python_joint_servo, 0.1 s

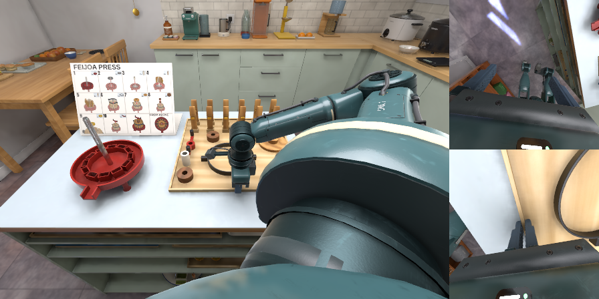R joints 24 90 -51 126 73 -68 -2, 297 -383 18, 1 -1 -100, 65 -76 1, 7. L joints 133 48 -109 103 -60 98 -128, 413 225 341, 0 0 -100, 0 -100 0, 110. Torso joints 377. Base. Head -50 41. Camera 84 -65 513, 49 -58 -66, -76 -65 0
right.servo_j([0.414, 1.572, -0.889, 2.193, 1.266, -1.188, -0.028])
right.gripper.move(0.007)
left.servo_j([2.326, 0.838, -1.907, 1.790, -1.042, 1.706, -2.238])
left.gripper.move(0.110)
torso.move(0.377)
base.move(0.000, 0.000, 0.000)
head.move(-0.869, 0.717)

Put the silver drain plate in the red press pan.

right.servo_j([0.411, 1.573, -0.893, 2.193, 1.273, -1.182, -0.040])
right.gripper.move(0.021)
left.servo_j([2.325, 0.835, -1.907, 1.788, -1.042, 1.706, -2.238])
head.move(-0.867, 0.717)
